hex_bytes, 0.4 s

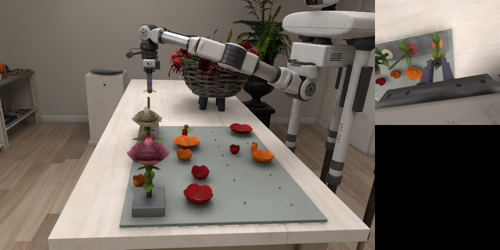R -155 263 1224, 0 100 0, -13 0 99, 20. Base. Camera 1381, 1 33 94, 100 -4 0

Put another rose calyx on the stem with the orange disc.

8118118727F58027FAD16800800800
